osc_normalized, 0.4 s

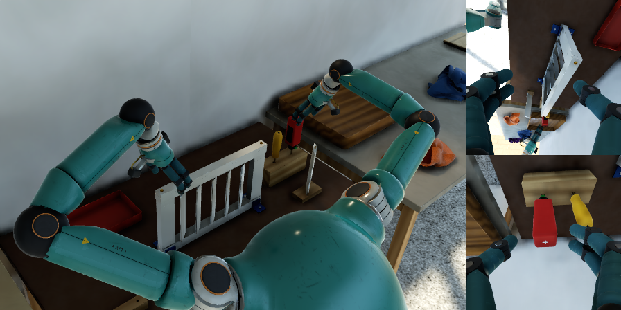R 562 -502 1013, 43 4 -90, -9 100 0, 68, tips 0 -43 145, 12 42 147, -12 42 147. L 392 128 1135, 10 -36 -93, 97 26 1, 79, tips 0 49 145, 12 -47 147, -12 -47 147. Base. Camera -460 610 1935, 63 -50 -60, -59 -81 6

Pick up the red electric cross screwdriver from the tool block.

[0.168, 0.019, -0.364, 0.000, 0.000, 0.000, 0.14, 0.000, 0.040, 0.000, 0.000, -0.038, 0.000, 0.000, -0.038, 0.000, 0.000, 0.000, 0.000, 0.000, 0.000, 0.000, -0.26, 0.000, 0.000, 0.000, 0.000, 0.000, 0.000, 0.000, 0.000, 0.000, 0.000, 0.000, 0.000]
